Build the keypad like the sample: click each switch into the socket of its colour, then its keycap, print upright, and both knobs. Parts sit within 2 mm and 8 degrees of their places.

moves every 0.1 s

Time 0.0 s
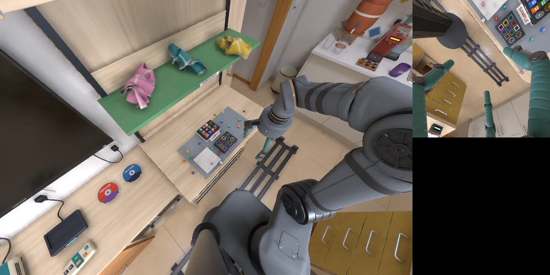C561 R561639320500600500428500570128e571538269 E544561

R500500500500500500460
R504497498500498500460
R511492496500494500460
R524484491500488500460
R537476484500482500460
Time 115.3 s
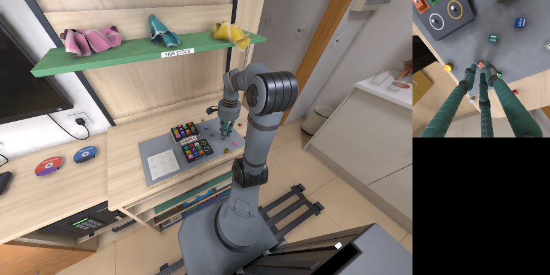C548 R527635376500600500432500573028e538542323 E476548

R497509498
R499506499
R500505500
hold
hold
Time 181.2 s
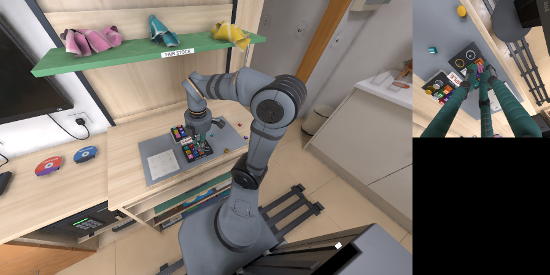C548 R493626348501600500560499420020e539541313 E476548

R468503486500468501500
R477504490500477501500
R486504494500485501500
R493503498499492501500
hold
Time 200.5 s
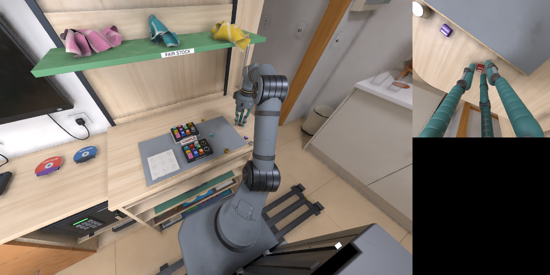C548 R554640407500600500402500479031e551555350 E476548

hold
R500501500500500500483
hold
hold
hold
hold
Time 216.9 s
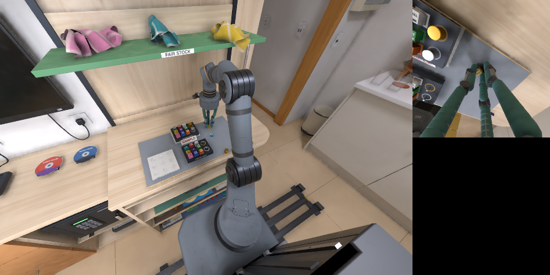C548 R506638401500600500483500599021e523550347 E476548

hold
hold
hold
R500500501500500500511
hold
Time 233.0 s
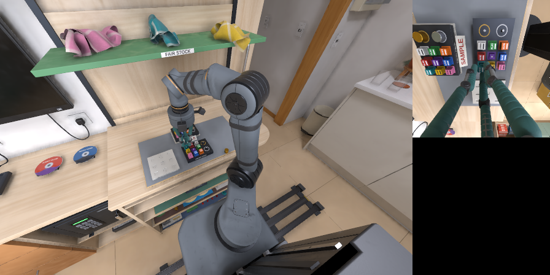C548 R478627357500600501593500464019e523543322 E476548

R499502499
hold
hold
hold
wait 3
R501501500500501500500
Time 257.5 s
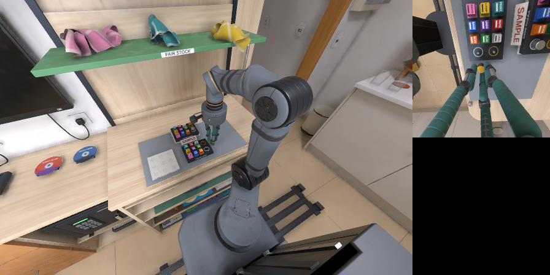C548 R508626361500600499410501543021e539541314 E476548

R472498510501503501500
R480501507501502501500
R488503504
R494502503
R498501501
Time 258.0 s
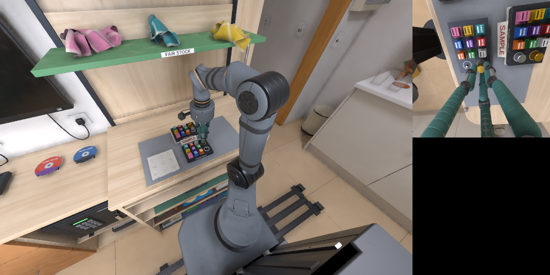C548 R498627365500600500411500546019e532541319 E476548

hold
hold
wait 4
R500501500
R500503500
R500504500
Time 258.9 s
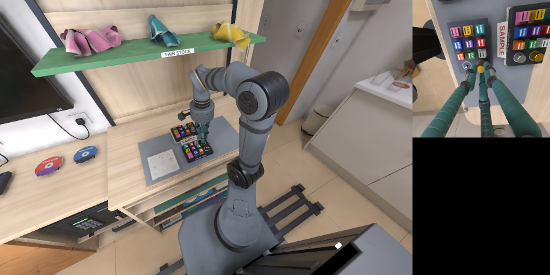C548 R498627365500600500411500546019e532541319 E476548

R500505500
R500505500
R500505500
R500506500
R500509500
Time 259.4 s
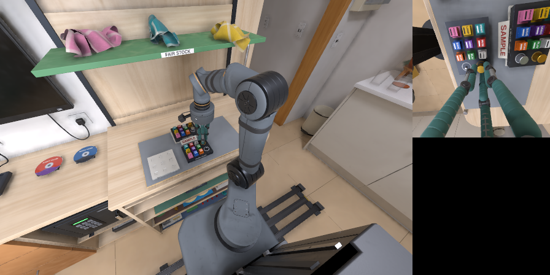C548 R498630365500600500411500546019e531542320 E476548

R500507500
R500505500
hold
R500504500
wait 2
R500507500
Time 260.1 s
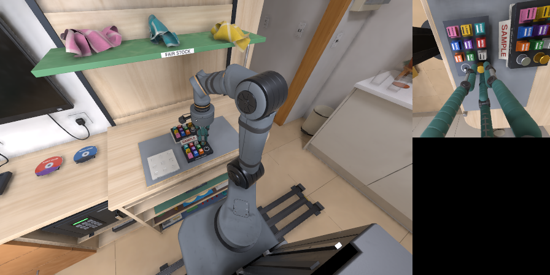C548 R498631365500600500411500546019e531542320 E476548

R499510500
R499510500
R499509500
R499505500
R499500500
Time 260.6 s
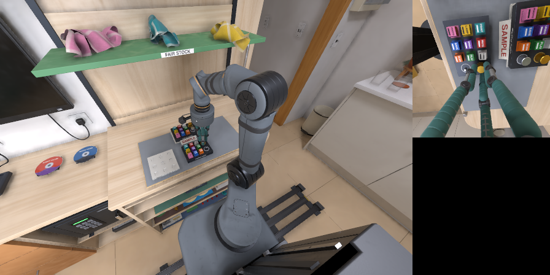C547 R498632365500600500411500546019e531542320 E476548

R499499500
hold
hold
R499499500500501500510
hold
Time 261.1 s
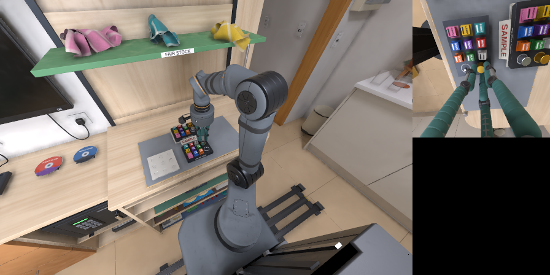C548 R498632365500600500412500547020e531542320 E476548

hold
hold
hold
hold
R500497500
R500491500
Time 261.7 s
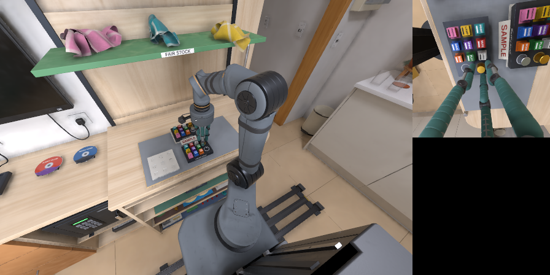C548 R498631365500600500412500547030e531542320 E476548

R509489501
R525493503
R541497504
R553500505
R559502505
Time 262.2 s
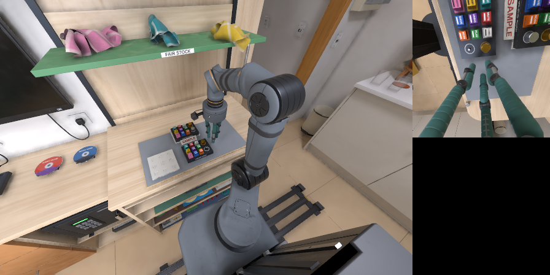C548 R514628366500600500412500547030e539541315 E476548

R560503506
R559504506
R559506505
R558507505e521501501
R553507505
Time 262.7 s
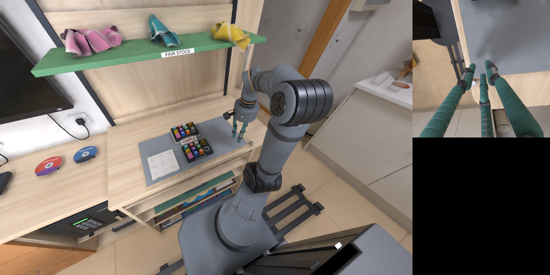C548 R546630369499600500412499547030e551541313 E476548

R545506504
R535506504
R525506503
R516506501
R508504500
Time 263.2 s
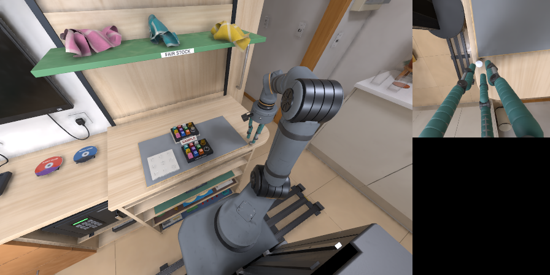C548 R564634370499600500412499547030e557542315 E476548

R502502500
hold
hold
hold
hold
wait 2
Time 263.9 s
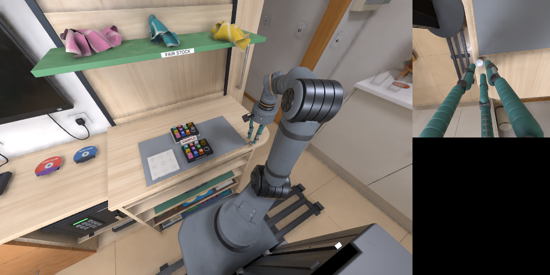C548 R564634370500600500412500547030e557542315 E476548

R496503497500500500504
R493507495
R494508496
R497508498
R500507499
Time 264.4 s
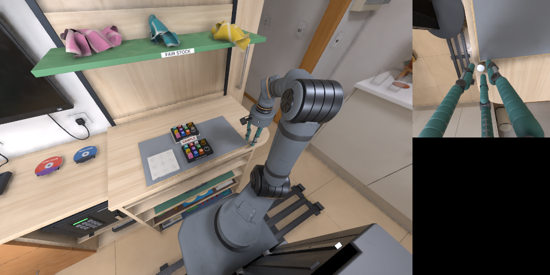C548 R562637369500600500412500547034e556542315 E476548

R500505500
hold
R500501500
hold
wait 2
R500500500500500500477
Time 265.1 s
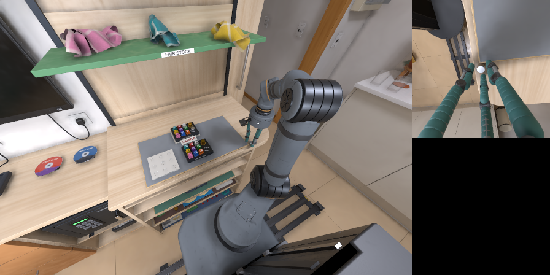C548 R562639369500600500412500547034e556542315 E476548

hold
hold
hold
hold
hold
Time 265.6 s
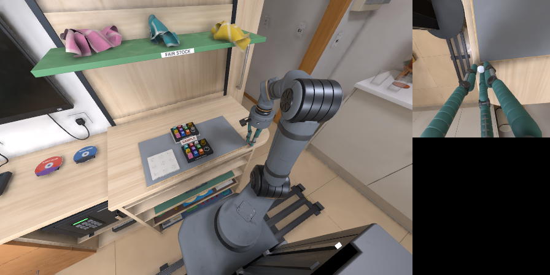C548 R562639369500600500412500547020e556542315 E476548

hold
hold
R500497500
R500491500
R491487497
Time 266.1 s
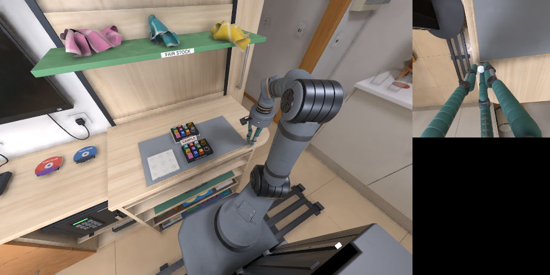C548 R562636369500600500412500547019e556542314 E476548

R474486494
R455486490
R441487487
R435488485
R434489484
